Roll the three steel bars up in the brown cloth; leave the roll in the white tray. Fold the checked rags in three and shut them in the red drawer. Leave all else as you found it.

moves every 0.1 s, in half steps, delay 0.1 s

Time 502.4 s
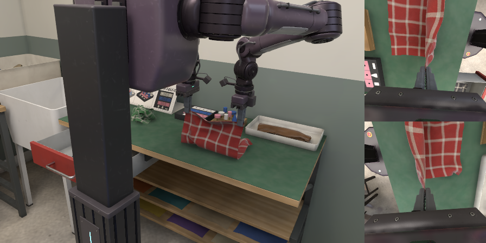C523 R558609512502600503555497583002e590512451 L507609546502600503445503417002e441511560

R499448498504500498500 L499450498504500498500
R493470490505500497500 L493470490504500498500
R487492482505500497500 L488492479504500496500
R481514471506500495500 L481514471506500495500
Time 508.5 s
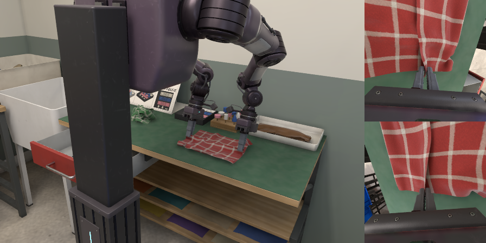C523 R562642517482594472552534579008e564532477 L510642550481594472448466422012e467531546

R501496497500500500512 L500496500500500500509
R500496500 L500496500
R501494502500500500505 L502496504502500499514
R506492508504500498500 L505494511504500498500
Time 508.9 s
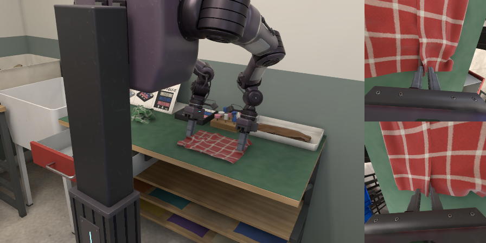C523 R562641518482594471552534579025e563532477 L511641550481594472448466421021e468531546

R512492516507500496500 L512490519507500496500
R519490524510500493500 L519490529510500493500
R523488533513500491500 L526490539513500491500
R528488544519500488500 L531488549519500488500
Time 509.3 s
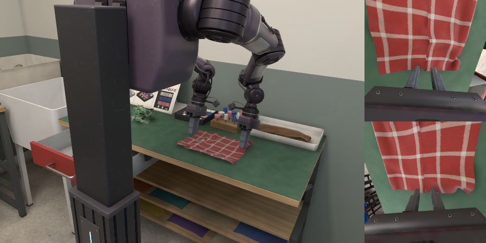C523 R566640523485596477553527581025e563531478 L514640556485596477447473420026e468530546

R534488550522500485500 L536486556522500485500
R536488549522502485500 L535486557522500485500
R531488545522500487500 L533490553522500485500
R521488534519500488500 L526492539517500489500
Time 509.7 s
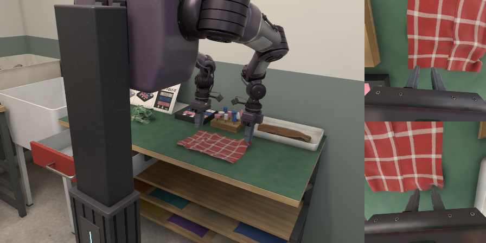C523 R574638535495600493555509583025e566529477 L522638569495600493445491417026e468527547

R514492520512500492500 L516492523512500492500
R506496508 L507494510
hold
hold
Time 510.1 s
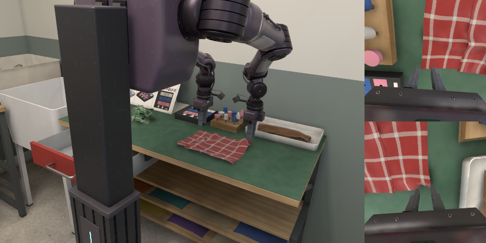C523 R577636540500600500555500584025e568528476 L526637574500600500445500417026e468527548

hold
hold
hold
R502508504 L497510504497500504500
R505516511 L499518507496500504500
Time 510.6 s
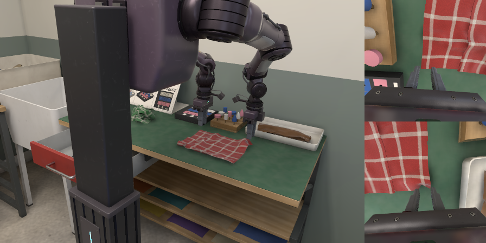C523 R577637540500600500555500584025e568528476 L526637574500600500445499417026e468527548

R504520507498500501500 L502520504496500502500
R500520500 L500520500
R497520495 L496520496
R496516493 L495516494
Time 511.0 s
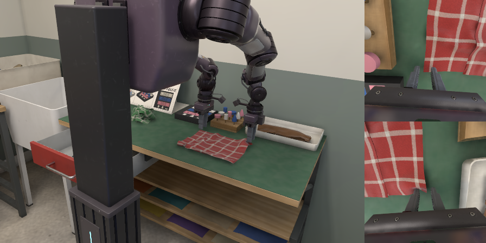C523 R578642542499600499555502584025e559533480 L527642575498600497445496417026e474532541

R496512493 L495512494
R496508491e481512503 L495510494
R496504491e491506500 L494506496e513512480
R498502492502500499497e489510501 L496500496500500500497
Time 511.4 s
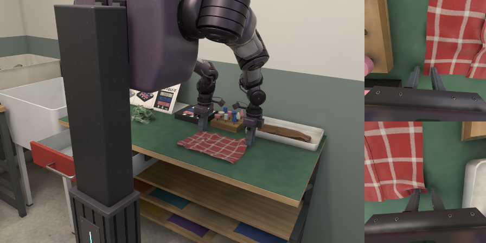C523 R578646542499600499555501584025e553537482 L527646575498600497445497417026e477536536

R496500491e494508501 L495500494
R495498489500500500493e502502499 L494500492
R495500489e504500498 L494500492500500500495
R496498491500500500497 L494500492500500500493
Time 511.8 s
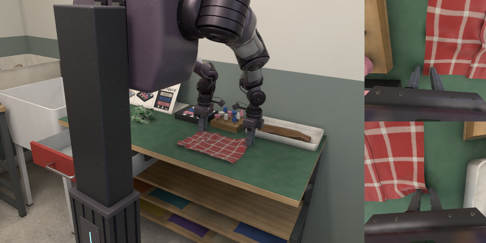C523 R577646541499600499555501584019e554537481 L526646575498600497445496417019e477536536

R495498489 L494500492
R496500491500500500496 L494500492502498499495
R495498489 L492500493
R495498489 L491500491
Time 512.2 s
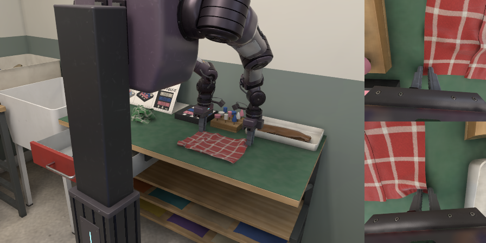C523 R577646541499600499555501584013e556536480 L526646574498600498445497416012e476535538

hold
hold
hold
R493494495 L493496495
R490488498500500500507 L494490496500500500507
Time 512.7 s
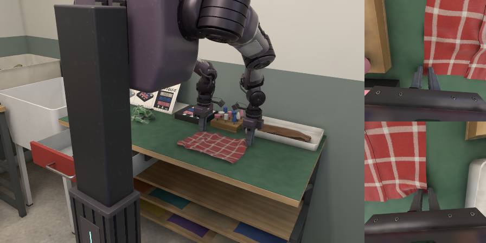C523 R577646541499600499555501584012e557535480 L526646574498600498445497416012e475534539

R493482499502502499500 L495482498502500499500
R497478495501502497514 L496478500503500496515
R498478492 L496480497503500496500
R496482493 L496484496504500498500
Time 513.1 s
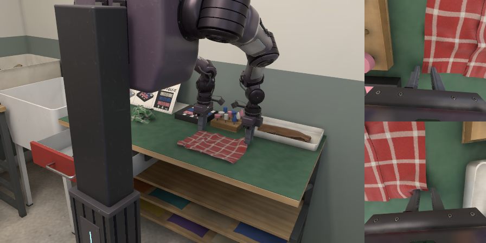C523 R576643541500600500555500583026e560533479 L526643575499600499445499416026e472532543

L497488495
R497494495
hold
hold
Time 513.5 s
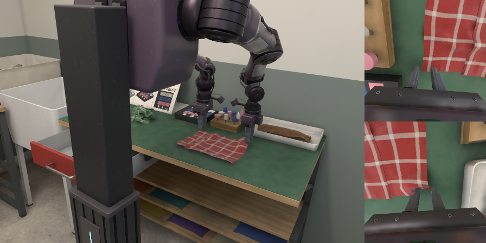C523 R576641541500600500555500583026e562531478 L526641574500600500445500416026e470530545

hold
R499506498 L496504500
R499512503 L496510500
R496512502 L497514499
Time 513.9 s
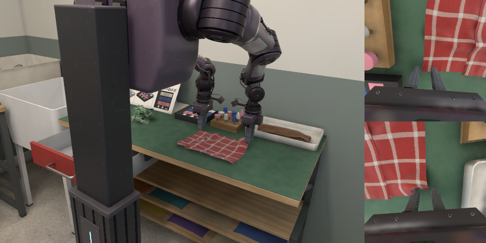C523 R576642542500600499555500583026e561532479 L526642575500600500445500416026e470530545

R496512497 L497514499
R496510493 L498510496
R496506491 L496508496
R498502492 L496504496
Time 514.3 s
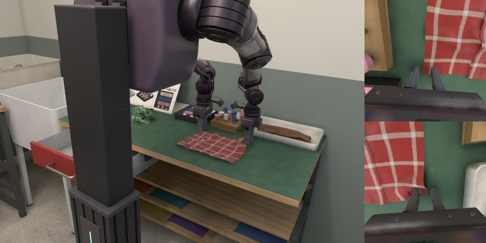C523 R576645542500600499555500583026e555536481 L526645575500600500445500416026e472533542

R496502493502500499497 L496502496500500500497
R496500491 L495502494
L494502492500500500494
R495500489501498502494 L494502492
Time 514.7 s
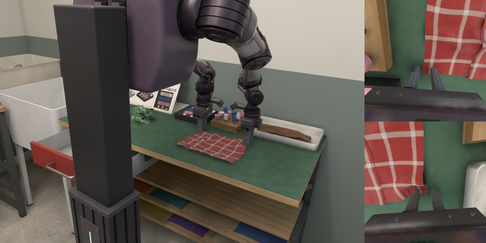C523 R576646542501600500555499583023e555536481 L526646574500600500445500416020e472534542

R495500489 L496502496
R496500493500500500500
R497502490499502498497 L495502494502500499496
R496502488506500495500 L494502492509500496500
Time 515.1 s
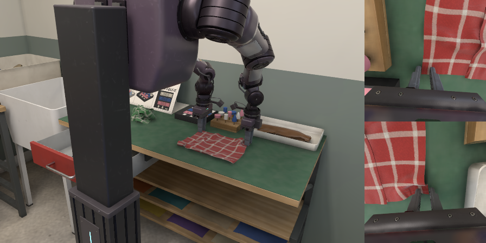C523 R575646542500600500555500584017e557536480 L526646574500600500445500416017e472533542

R497500490515500490500 L496500496515500490500
R498498492521500488500 L496500496520500486500
R498498492522500485497 L496500496522500485497
R496498491518500487500 L495500494519500488500
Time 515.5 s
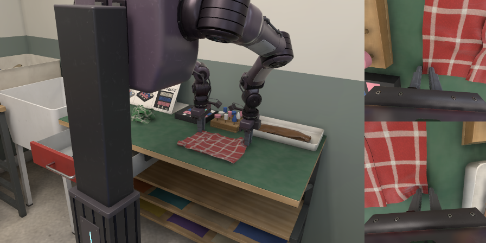C523 R575645541508599512554486583013e569533473 L525645574508599512446514417014e463531549

R496500493513500491500 L496502496513500491500
R497500495507500496500 L496502496506500495500
R497502495
hold
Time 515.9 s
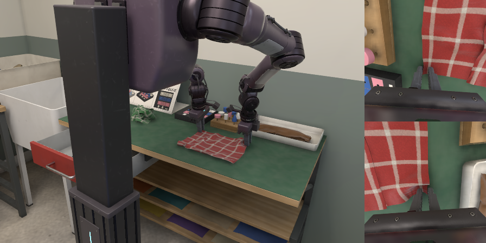C523 R575645541513597520553476581013e575532467 L525645573513597520447524419013e458530552

hold
R497500495510500493497 L495502494510500493497
R496498493520500486500 L494500492521500488497
R496498493525500483500 L494500492523500484497
R496498493527500482500 L495500494525500483500
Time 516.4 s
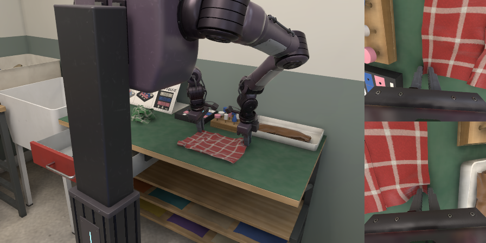C523 R575644540518595527552467579010e578531464 L525644573518594528448533421013e455529553

R497498495527500482500 L496498496527500482500
R496498496527500482497 L496498496527502482497
R495498494527500482500 L496500493527502482500e483520497
R496496496527500482506 L496500491527500482504e479530495
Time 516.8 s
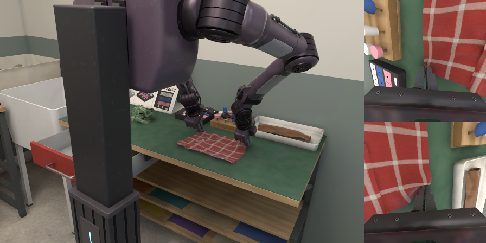C523 R574644540531582548545443569002e581533457 L524644572531582547454557431002e448532554

R497496495525500483500 L496498496525500483500e486528494
R497496495522500487500e496522491 L496498496522500485500e494522492
R498498496513500491500 L496498496513500491500
hold
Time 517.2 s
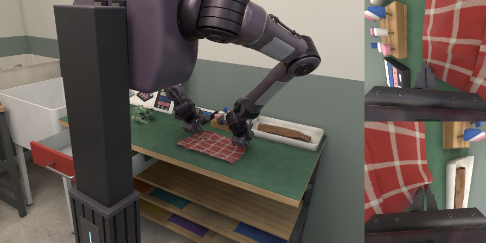C523 R574643539539570560538428558006e581535456 L524643572539570560462572442005e446536553

hold
hold
hold
hold
R499494498497500504500 L496502497500500500495
